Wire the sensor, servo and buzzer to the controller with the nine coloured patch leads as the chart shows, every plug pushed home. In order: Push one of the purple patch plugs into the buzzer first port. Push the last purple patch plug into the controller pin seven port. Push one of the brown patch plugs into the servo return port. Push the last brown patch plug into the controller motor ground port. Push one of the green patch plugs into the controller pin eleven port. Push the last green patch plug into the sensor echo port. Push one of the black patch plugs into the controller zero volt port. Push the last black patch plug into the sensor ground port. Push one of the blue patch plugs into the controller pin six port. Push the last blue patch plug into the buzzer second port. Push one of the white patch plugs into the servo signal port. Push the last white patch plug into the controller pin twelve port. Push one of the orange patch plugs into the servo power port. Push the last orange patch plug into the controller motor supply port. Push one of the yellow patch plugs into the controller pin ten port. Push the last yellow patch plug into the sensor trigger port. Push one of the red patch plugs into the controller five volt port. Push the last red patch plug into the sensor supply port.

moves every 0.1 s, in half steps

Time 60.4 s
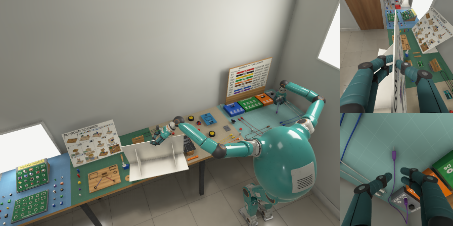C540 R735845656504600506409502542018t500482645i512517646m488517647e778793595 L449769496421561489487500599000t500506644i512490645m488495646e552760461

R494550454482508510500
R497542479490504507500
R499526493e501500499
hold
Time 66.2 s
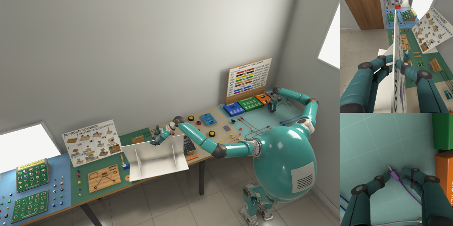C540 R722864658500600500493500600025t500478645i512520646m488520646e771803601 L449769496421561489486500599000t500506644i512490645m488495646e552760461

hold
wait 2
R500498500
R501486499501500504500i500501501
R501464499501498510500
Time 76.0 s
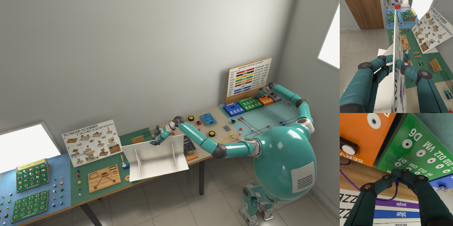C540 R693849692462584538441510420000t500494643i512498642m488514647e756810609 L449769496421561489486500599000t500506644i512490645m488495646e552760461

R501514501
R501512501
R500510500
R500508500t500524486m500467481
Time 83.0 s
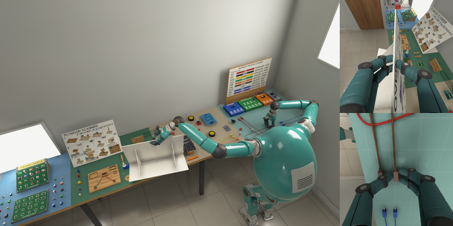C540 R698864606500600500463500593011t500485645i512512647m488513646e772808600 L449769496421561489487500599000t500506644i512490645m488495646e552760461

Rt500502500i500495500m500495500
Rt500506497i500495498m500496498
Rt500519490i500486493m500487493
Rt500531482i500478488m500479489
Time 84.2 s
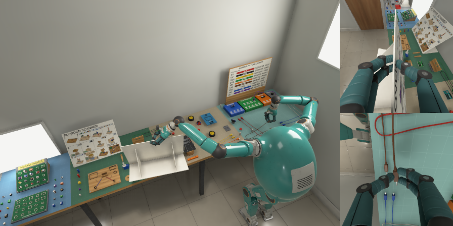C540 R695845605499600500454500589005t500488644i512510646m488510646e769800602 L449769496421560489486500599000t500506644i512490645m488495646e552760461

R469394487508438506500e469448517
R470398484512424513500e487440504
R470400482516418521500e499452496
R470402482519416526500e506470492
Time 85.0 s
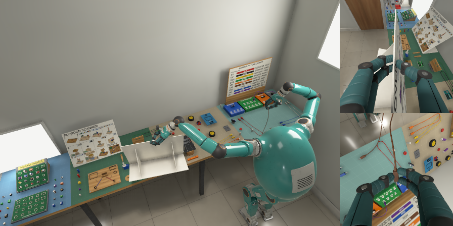C540 R680799598454588510411454496005t500488644i512510646m488510646e770786600 L449769496421561489487500599000t500506644i512490645m488495646e552760460

R475380487541442557500
R476382489544446555500
R476382489547454549500
R478382490550462544500
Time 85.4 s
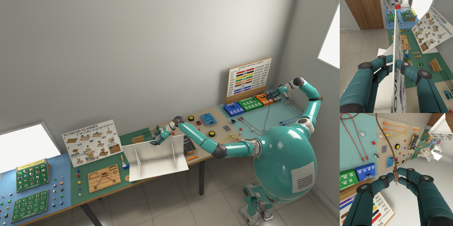C540 R675775596423563508442435451005t500488644i512510646m488510646e772791600 L450769496421561489487500599000t500506644i512490645m488495646e552760460

R482382492552472531500
R486378494551482518500
R493378498551492505500
R501382504547500498500
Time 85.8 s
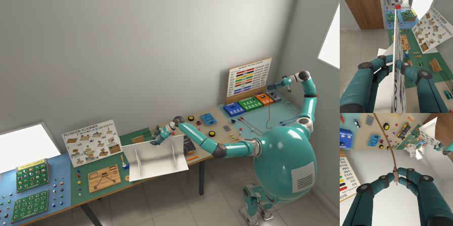C540 R671748594411543513465452420005t500488644i512510646m488510646e762781604 L449769496421560489486500599000t500506644i512490645m488495646e552760460

R513390515540510493500
R521406527533520492500
R525418534527528491500
R529428538523530490500
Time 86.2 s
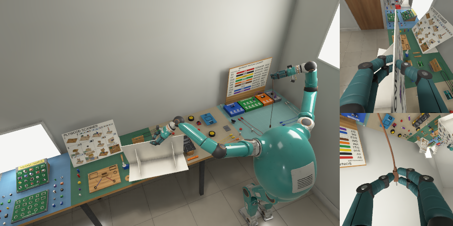C540 R675723600417542536453481414005t500488644i512510646m488510646e755762601 L449769496421560489486500599000t500506644i512490645m488495646e552760460

R532438544519532491500
R533448548516534491500e502452469
R538462554513534491500e513462467
R548468565510536493500e513476475
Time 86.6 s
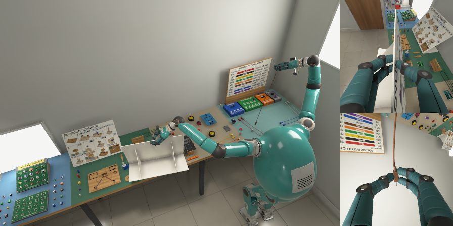C540 R683712611432543560432495427005t500488644i512510646m488510646e755752594 L449769496421561489487500599000t500506644i512490645m488495646e552760461

R554480575507534496500
R555488582504532496500
R557494584503530497500
R556496579501526499500
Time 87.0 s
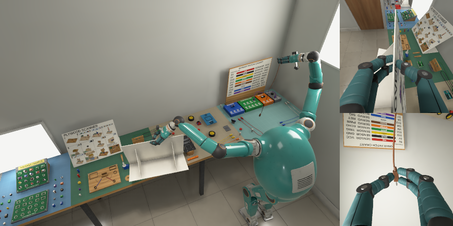C540 R694709626448543574418499442005t500488644i512510646m488510646e757751593 L449769496421561489487500599000t500506644i512490645m488495646e552760461

R550500570500518500500
R545500565501514501500
R540500559
R536500551
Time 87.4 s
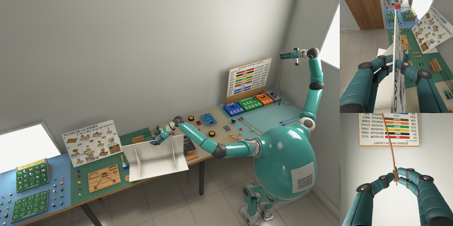C540 R706709643458542580411499454005t500488644i512510646m488510646e759753593 L449769496421561489486500599000t500506644i512490645m488495646e552760461

R532498544
R529500541
R525500537
R521500529
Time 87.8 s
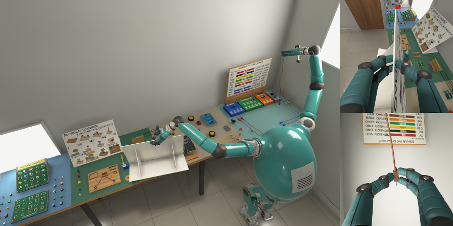C540 R712709652458542580411499453005t500488644i512510646m488510646e759754593 L449769496421561489486500599000t500506644i512490645m488495646e552760461

R515500519
R509500510
hold
R501500501
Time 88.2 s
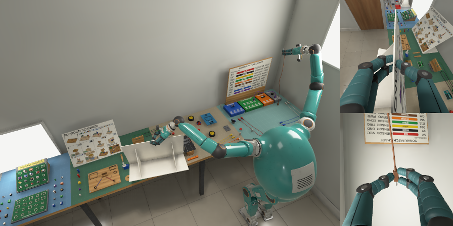C540 R714709655458542580411499453005t500488644i512510646m488510646e760754593 L449769496421561489486500599000t500506644i512490645m488495646e552760461

hold
hold
Rt500529483i500475486
hold
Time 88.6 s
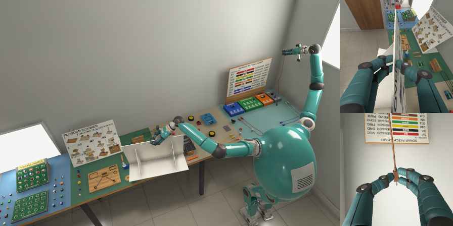C540 R714709655458542580411499454005t500488644i512510646m488510646e760754594 L449769496421561489486500599000t500506644i512490645m488495646e552760461

hold
hold
hold
hold
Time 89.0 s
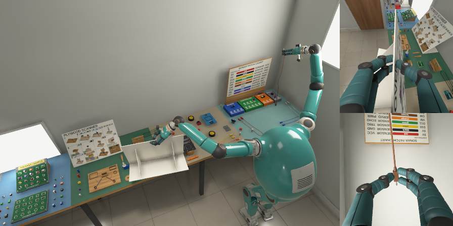C540 R714709655458542580411500454006t500488644i512510646m488510646e760754594 L449769496421561489486500599000t500506644i512490645m488495646e552760461

hold
hold
hold
hold
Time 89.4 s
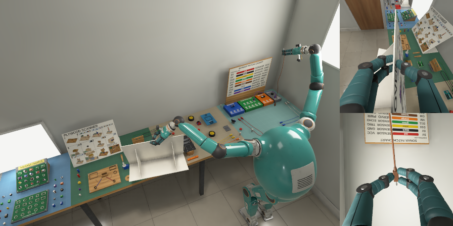C540 R714709655458542580411499454006t500488644i512510646m488510646e760754594 L449769496421561489486500599000t500506644i512490645m488495646e552760461

hold
hold
hold
hold
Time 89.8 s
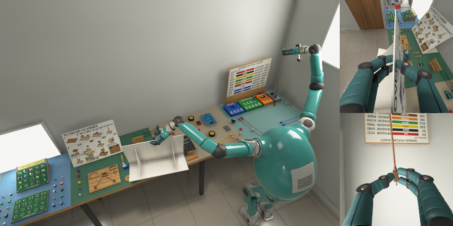C540 R714709655458542580411499454006t500488644i512510646m488510646e760754594 L449769496421561489486500599000t500506644i512490645m488495646e552760461

hold
hold
hold
hold
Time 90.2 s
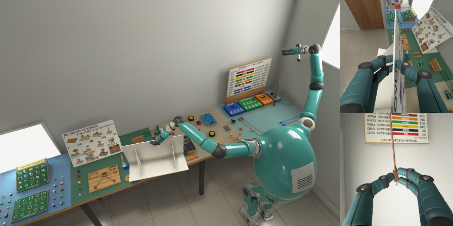C540 R714709655458542580411499454006t500488644i512510646m488510646e760754594 L449769496421561489486500599000t500506644i512490645m488495646e552760461

hold
hold
hold
hold
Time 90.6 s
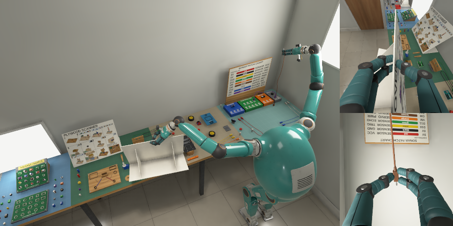C540 R714709655458542580411499454006t500488644i512510646m488510646e760754594 L449769496421561489486500599000t500506644i512490645m488495646e552760461

hold
hold
hold
hold
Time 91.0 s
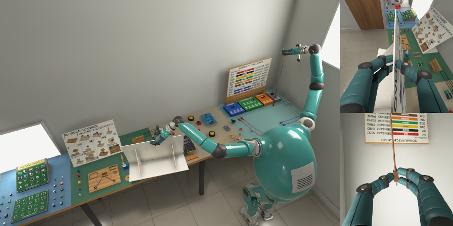C540 R714709655458542580411499454006t500488644i512510646m488510646e760754594 L449769496421561489486500599000t500506644i512490645m488495646e552760461

hold
hold
hold
hold
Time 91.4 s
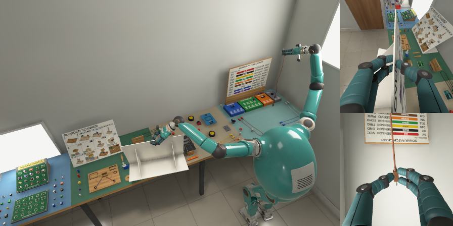C540 R714709655458542580411499454006t500488644i512510646m488510646e760754594 L449769496421561489486500599000t500506644i512490645m488495646e552760461

Lm500529482
hold
hold
hold
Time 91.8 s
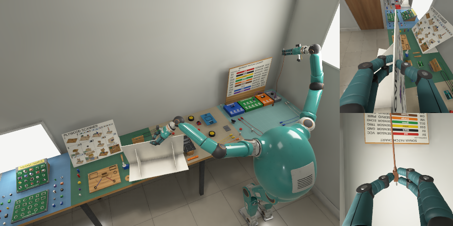C540 R714709655458542580411499454006t500488644i512510646m488510646e760754594 L449769496421561489486500599000t500506644i512490645m488495646e552760461

hold
R501522501e521514497
R503548500
R503572500
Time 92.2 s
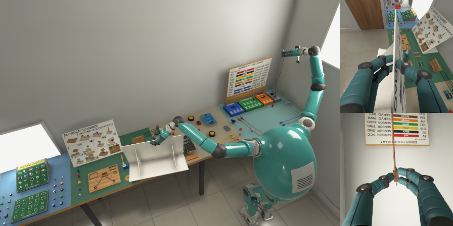C540 R714714655458542581411500454006t500488644i512510646m488510646e764758593 L449769496421561489486500599000t500506644i512490645m488495646e552760461

R504590496
R515604484
R528606472
R540604458
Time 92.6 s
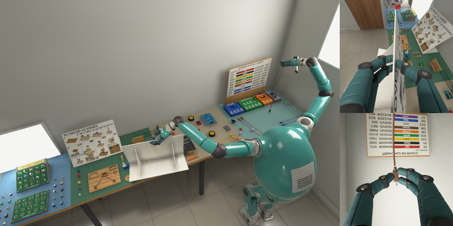C540 R717735652458541581411500454006t500488644i512510646m488510646e782770584 L449769496421561489487500599000t500506644i512490645m488495646e552760461

R547600447496498498500e594502345
R550594442492500497500e567490342
R552592442485500495500e542494365
R551592446474500492500
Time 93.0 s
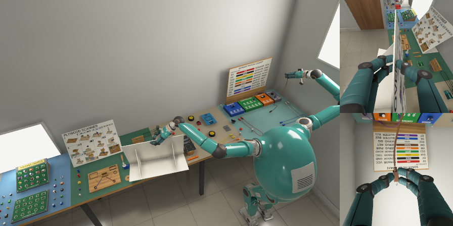C540 R728756640460547579411500455006t500488644i512510646m488510646e797770552 L449769496421561490487500599000t500506644i512490645m488495646e552760461

R545596451464502487500
R525604462456504481500
R503610473447504478500
R479610492443504476500
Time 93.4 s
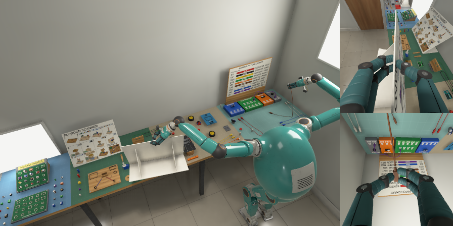C540 R733779630469573560410497457006t500488644i512510646m488510646e797769547 L450769496421561489486500599000t500506644i512490645m488495646e552760461

R463606509443506476500
R449606524445508475500
R443602533450508475500e432558669
R441602540454506477500t500528484i500474485m500475486e420562648
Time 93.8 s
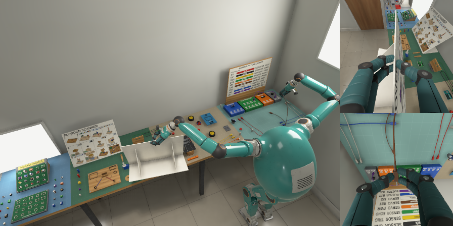C540 R724803634486596526407496464006t500488644i512510646m488510646e788776579 L450769496421561489486500599000t500506644i512490645m488495646e552760461

R441598542461506481500e416552616
R443600544468504483500
R448598547477502486500
R457604547488502492500
